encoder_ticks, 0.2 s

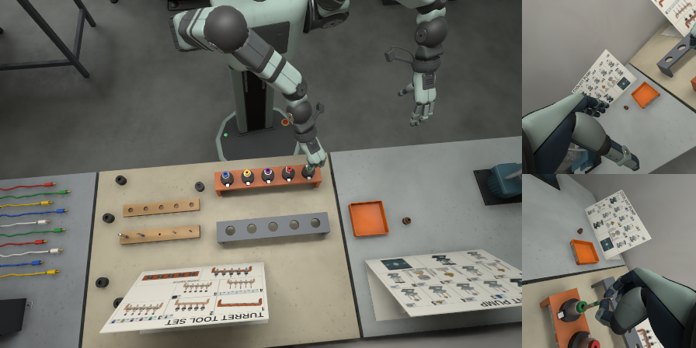R joints 136 -14 46 105 32 6 8, 472 79 206, 0 0 -100, 94 33 0, 0, tips 15 29 90, 16 44 92, 5 36 57, -9 35 51. L joints 156 -14 -59 124 -56 -11 -15, 430 346 354, 0 0 -100, -100 0 0, 81, tips 13 10 103, 18 -89 104, 3 -89 105, -11 -90 102. Torso joints 760. Base. Camera 785 -162 1087, -33 7 -94, 23 97 0
3594,1894,2567,3246,2409,2116,2135,0,15,29,90,16,44,92,5,36,57,-9,35,51,3818,1884,1377,3457,1411,1925,1876,81,13,10,103,18,-89,104,3,-89,105,-11,-90,102,760,0,0,2048

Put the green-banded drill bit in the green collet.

3597,1894,2567,3260,2410,2141,2145,0,15,31,89,17,41,90,5,36,57,-8,34,51,3818,1884,1377,3457,1411,1925,1876,81,13,10,103,18,-89,104,3,-89,105,-11,-90,102,760,0,0,2048
